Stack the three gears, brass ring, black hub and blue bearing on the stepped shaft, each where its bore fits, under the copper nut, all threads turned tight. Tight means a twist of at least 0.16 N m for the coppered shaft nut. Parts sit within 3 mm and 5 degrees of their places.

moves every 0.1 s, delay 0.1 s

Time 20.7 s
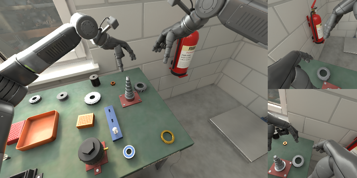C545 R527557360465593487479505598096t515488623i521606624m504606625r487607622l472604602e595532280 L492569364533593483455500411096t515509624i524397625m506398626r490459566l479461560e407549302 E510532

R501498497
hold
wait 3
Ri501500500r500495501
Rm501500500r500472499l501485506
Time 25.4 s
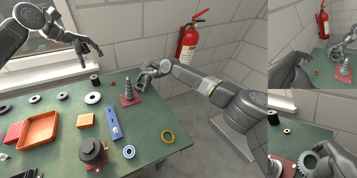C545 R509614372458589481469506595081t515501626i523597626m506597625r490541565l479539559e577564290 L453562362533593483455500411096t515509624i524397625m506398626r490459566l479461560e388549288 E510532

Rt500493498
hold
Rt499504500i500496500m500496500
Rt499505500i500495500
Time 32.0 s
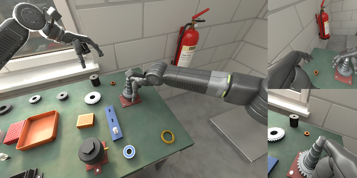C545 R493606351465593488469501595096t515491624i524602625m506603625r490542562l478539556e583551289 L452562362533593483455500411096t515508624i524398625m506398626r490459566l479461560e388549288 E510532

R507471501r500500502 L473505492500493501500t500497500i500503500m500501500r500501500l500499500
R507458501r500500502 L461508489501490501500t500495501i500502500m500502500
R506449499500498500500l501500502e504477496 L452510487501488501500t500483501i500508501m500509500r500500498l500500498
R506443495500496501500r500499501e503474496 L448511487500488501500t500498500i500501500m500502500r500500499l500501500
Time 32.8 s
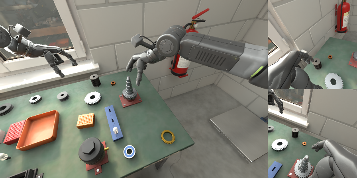C545 R500572347465592485461500592096t515492624i524602625m506603625r490541566l479539559e592536283 L418570355534594494482500402079t515498626i524404626m506403626r490460565l478461559e371552263 E510532

R534481461499490501500e537499478 L447512486500487502500l501500501
R537494458499490501500e540506475 L446512486500487501500
R537506458499490501500e540513473 L446512487500487501500
R536516459499490501500e537517472 L447512487500487502500
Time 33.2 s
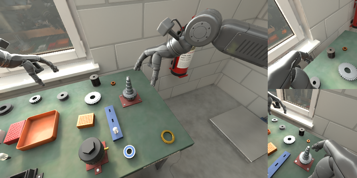C545 R514565332466592480449499586096t515492624i524602625m506603625r490540566l479539560e608538273 L395576350533594500501500400088t515505624i524402626m506401626r490460566l479461560e367552250 E510532

R534524461499489501500 L447513487500487502500
R531531464499490501500 L447512486500487502500
R529539467498490500500 L445512486500487502500
R527543470499491500500 L445512486500487502500e498500484
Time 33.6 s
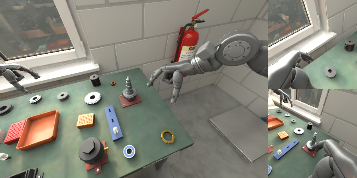C545 R527576317468591475437499578096t515492624i524602625m506603625r490540566l479539560e621548262 L373582345530595506519500402088t515505624i524402626m506401626r490460566l479461560e365550240 E510532

R523544473499491501500 L446513487500487502500e499501487
R520543477499492501500 L448512487500487502500e499501491
R516538481499493500500 L447511486499487502500
R512529486499495500500 L447511486499487502500
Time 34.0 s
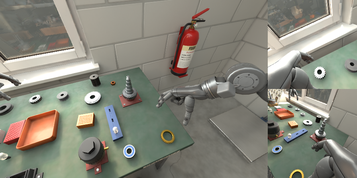C545 R536594306470591470428500570096t515492624i524602625m506603625r490540566l479539560e628557252 L350587340527596511537500407088t515505624i524402626m506401626r490460566l479461560e364550236 E510532

R507518492 L446513487500487502500
R504507496500499500500 L448513487500487501500
R501501498 L452517489500487501500
L460524492499489502500
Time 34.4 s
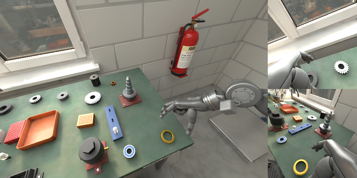C545 R539601303471590468426500567096t515492624i524602625m506603625r490540566l479539560e629559250 L328593335523596515553500415088t515505624i524402626m506401626r490460566l479461560e365551238 E510532

L473528495499492502500
L488525499
L499517501500498501500
L502507500
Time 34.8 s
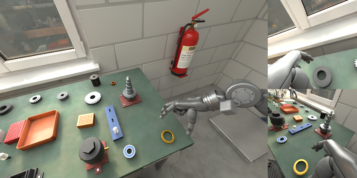C545 R539601303471590468426500567096t515492624i524602625m506603625r490540566l479539560e629559250 L319604334521597516561500421088t515505624i524402626m506401626r490460566l479461560e365552241 E510532

hold
hold
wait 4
L501497500
hold
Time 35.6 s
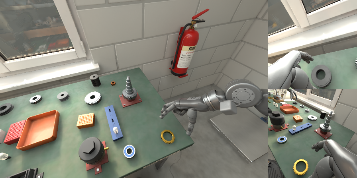C545 R539601303471590468426500567096t515492624i524602625m506603625r490540566l479539560e629559250 L319605334520597516562500421088t515505624i524402626m506401626r490460566l479461560e365551241 E510532

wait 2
Rm500498500
Rt500499500i498501500m499485499
Rt500498500i494503499m498455484
Rt500497499i493503498m499448464
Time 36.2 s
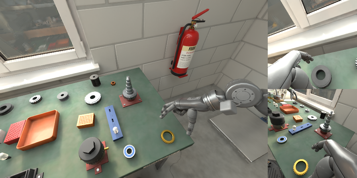C545 R539601303471590468426500567092t515491624i523603625m506594625r490540566l479539560e629559250 L319605335520597516562500421088t515505624i524402626m506401626r490460566l479461560e365552241 E510532

Rt500497499i494502499m501459453
Rm502483465
hold
Rm500499495
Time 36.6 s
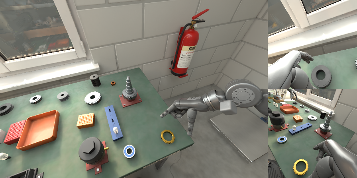C545 R539601303471590468426500567071t515488623i516605624m506544576r490540566l479539560e629559250 L319605335520597516562500421088t515505624i524402626m506401626r490460566l479461560e365552241 E510532

Rm500500498
R500503498t500510502i499495502
R498510496t500516502i499489502
R496517494t500515501i500489501e500503500
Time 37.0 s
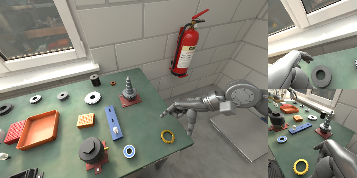C545 R538603303471590468426500567061t515496625i515600625m506544574r490540566l479539560e629560250 L319605335520597516562500421088t515505624i524402626m506401626r490460566l479461560e365552241 E510532

R494521492t500504500i500489500
R493522491t500502500i500497500
R493522491t500501500
R494519493t500510500i500495501m500500499r500500499l500500499
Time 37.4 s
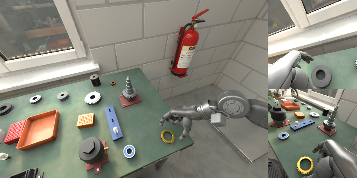C545 R535611300471590468426500567050t515503625i515592626m506544574r490540566l479539560e628563250 L319605335520597516562500421088t515505624i524402626m506401626r490460566l479461560e365551241 E510532

R496516493t500501500i500499500m500499500r500499500l501500500
R498509495t500506500i500494500m500500499r500499500
R499504497t501518499i501482499m500500497r500500498l500501498
R500500499t500500499i500501500m500500501r500501500l500500501
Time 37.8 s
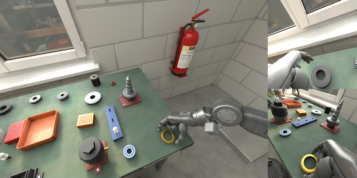C545 R534616298471590468426500567034t516513625i515581626m506544572r490540565l479539558e628565250 L319605335520597516562500421088t515505624i524402626m506401626r490460566l479461560e365552241 E510532

Rt500493499i500506499r500500501l500500501
R501499500t499489499i499509499m500500502
Rt500494500i500503499
hold
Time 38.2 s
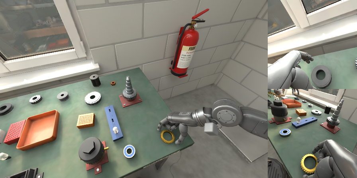C545 R534616298471590468426500567048t515503624i515589625m506543574r490540566l479539560e628565250 L319605335520597516562500421088t515505624i524402626m506401626r490460566l479461560e365552241 E510532

R501499500t500501500
Rt500501500
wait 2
Rt500506500i500494500
R501499499501501500500
Rt500506500i500494500
Rt500505500i500494500
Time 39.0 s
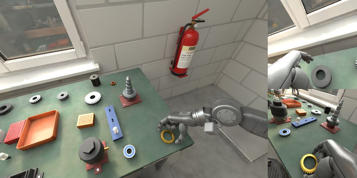C545 R534616298471591469426500568040t515509624i515584625m506543574r490540566l479539560e628565250 L319605335520597516562500421088t515505624i524402626m506401626r490460566l479461560e365551241 E510532

Rt500505500i500494500
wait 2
Rt501511499i501489499m500500497r500500498l500500498
Rt501519498i502481498r500500497
Rt501520497i502480497m500500497l501500497
Rt501521497i502479497m500500497r500500497l501501497
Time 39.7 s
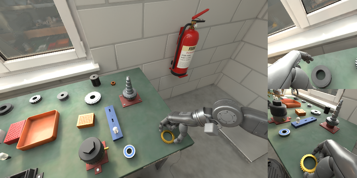C545 R534616298471591469426500568034t515513624i515580625m506543572r490540564l479539558e628565250 L319605335520597516562500421088t515505624i524402626m506401626r490460566l479461560e365552241 E510532

Rt501522497m500500497r500500497
Rm500500497r500500497l500500498
R500494500m500500497r500500497l500500498
R499485502
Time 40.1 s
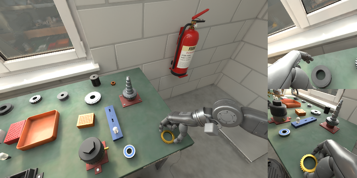C545 R534616298471591469426500568033t515513624i515580625m506544568r490540561l479540555e628565250 L319605335520597516562500421088t515505624i524402626m506401626r490460566l479461560e365552241 E510532

R494475508500499500500t502521497i502479496m500500497r500501497l500501498
R486467517e489486522
R480463526m500500497l500501498e482484531
R476462532e477484535
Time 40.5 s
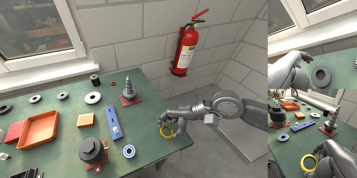C544 R530606304472591469426500567033t515513624i516579625m506544565r490540558l479541553e624560258 L319605335520597516562500421088t515505624i524402626m506401626r490460566l479461560e365551241 E510532

R475461534m500501498r499501499l500501498e474485535
R475460533e473483533
R476459531e472482530
R477459530i501479496m500501500r500501499e471481527
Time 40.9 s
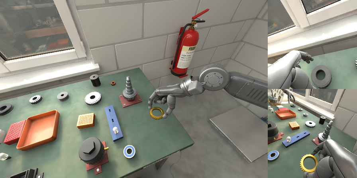C545 R520590317472591469426500567034t515513624i516579625m506545563r490541557l478542551e613553271 L319605334520597516562500421088t515505624i524402626m506401626r490460566l479461560e365551241 E510532

R477458530e468480526
R476460531e465480525
R475467534e460483525
R472474538e454487525
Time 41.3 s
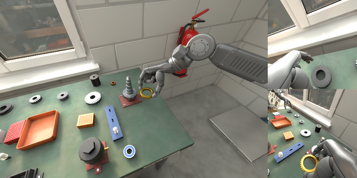C545 R510574330472591468426500567034t515513624i514579625m506545563r490542556l478542551e599545282 L319605334520597516562500421088t515505624i524402626m506401626r490460566l479461560e365551241 E510532

R470485539e450492524
R470496540e447497522
R475503535e452500516
R482506525
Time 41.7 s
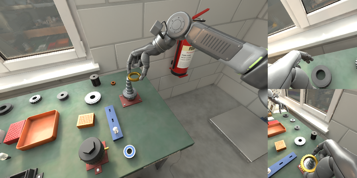C545 R498570347472591468426500567034t515513624i514579625m506545563r490542556l478542551e579543290 L319605334520597516562500421088t515505624i524402626m506401626r490460566l479461560e365551240 E510532

R490505514
R497502505
hold
R501499499
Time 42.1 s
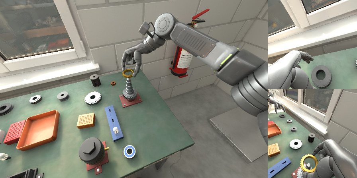C545 R494572352472591469426500567034t515513624i514579625m506545563r490542556l478542551e573544291 L319605334520597516562500421088t515505624i524402626m506401626r490460566l479461560e365551240 E510532

hold
R500500499
R499507499
R499516500
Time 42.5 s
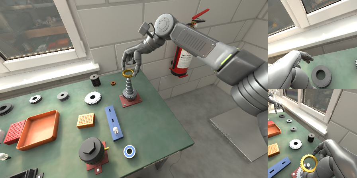C545 R494572352472591469426500567034t516513624i514579625m506545563r490542556l478542551e573545292 L319605334520597516562500421088t515505624i524402626m506401626r490460566l479461560e365551240 E510532

R500526499t500521496r500501500
R500533499
R501539499
R501539499e501520500
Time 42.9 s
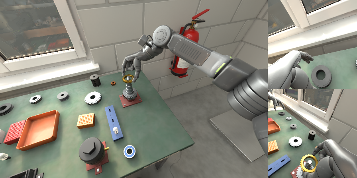C545 R493584353472591469426500567034t515513624i514579625m506545563r490543556l478542551e574553292 L319605334520597516562500421088t515505624i524402626m506401626r490460566l479461560e365551240 E510532

R501533499e500516500
R501524499e499512500
R501517499e498510500
R501511499e498507499
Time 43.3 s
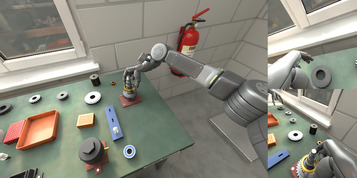C545 R493597352472591469426500567034t515513624i514579625m506545563r490543556l478542551e575558291 L319605334520597516562500421088t515505624i524402626m506401626r490460566l479461560e365551240 E510532

R501509499e497506500
R501509499e497505500
R500507499
hold
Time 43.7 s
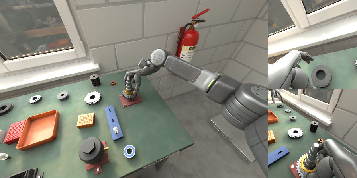C545 R493601353472591469426500567035t515512624i514578625m506545563r490543556l478542551e574560292 L319605334520597516562500421088t515505624i524402626m506401626r490460566l479461560e365551241 E510532

hold
Rt500511499i501490499 L502505501t500498501
Rt500499500i500499500 L503512503500501499500t500491502i500503501m500503500r500500499l500500499
Ri500501500 L504517504t500498500i500501500m500501500r500500501l500500499
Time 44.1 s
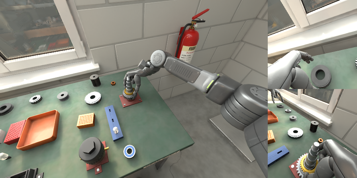C545 R493602353472591469426500567036t515511624i514579625m506545563r490543556l478542551e574560292 L319608335521597516561500421086t515503625i524402626m506402626r490460566l479461560e365552242 E510532

Rt500499500i500502500 L505517504t500494501i500503501m500503500r500500499
Rt500499500i500502500 L505514503t500484501i500508501m500508500r500500498l500500498
Rt500498500i500503500 L504511501t500502499i500500499m500501499r500500501l500500501
Rt500492500i500508500m500499504r500499502l500499503 Lt500499500i500499500m500502500r500500501l500500501
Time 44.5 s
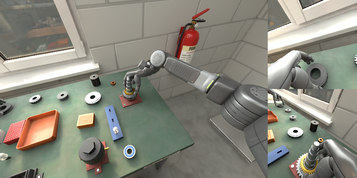C545 R493602353472591469426500567039t515509624i514581625m506545563r490543556l478542551e574560291 L321614336521597515561499421071t515494626i524408627m506408626r490460565l479461558e366553244 E510532

Rt500492500i500510500m500498507r500498506 Lt500510498i500495499m500496500
Rt500495500m500498507r500499505l501498506 L501499499t500506499
Ri501504500m500499507r500499503l500499504 Li500500499
Rm500500505r500500502l500500503
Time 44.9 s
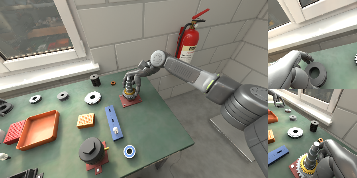C545 R493602353472591469426500567050t515502624i515591625m506543571r490541561l478540556e574560291 L321615337521597516561500421083t515502625i524404626m506404626r490460566l478461560e366553244 E510532

R501499499r500500502l500500502
Rr500500502 Lt500498500i500502500m500502500
Rr500500502 Lt500496500i500505500m500505500
Rr500500502l501500501 Lt500496500i500505500
Lt500496500i500505500m500505500
